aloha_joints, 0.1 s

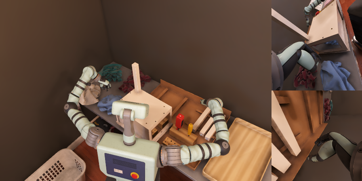R joints 51 72 -20 85 100 -64 -48, 659 -400 148, 56 -29 -77, 41 91 -5, 45, tips 13 11 105, 18 68 105, 4 69 105. L joints 73 80 -24 83 157 -117 -7, 526 335 280, 0 0 -100, -23 97 0, 0, tips 18 -37 68, 15 -40 104, 5 -37 62. Torso joints 150. Base. Camera -496 -314 1373, 67 27 -69, 29 -95 -9
[1.268, 1.391, -0.427, 1.457, 2.737, -2.050, -0.127, 0.00, 0.018, -0.037, 0.068, 0.015, -0.040, 0.104, 0.005, -0.037, 0.062, 0.895, 1.253, -0.352, 1.489, 1.750, -1.114, -0.835, 0.56, 0.013, 0.011, 0.105, 0.018, 0.068, 0.105, 0.004, 0.069, 0.105, 0.150, 0.000, 0.000, 0.000]

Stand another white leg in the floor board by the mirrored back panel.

[1.267, 1.390, -0.427, 1.457, 2.737, -2.050, -0.128, 0.00, 0.018, -0.037, 0.067, 0.014, -0.040, 0.105, 0.004, -0.036, 0.062, 0.869, 1.166, -0.349, 1.400, 1.666, -1.016, -0.971, 0.57, 0.013, 0.010, 0.105, 0.018, 0.068, 0.105, 0.004, 0.069, 0.105, 0.150, 0.000, 0.000, 0.000]
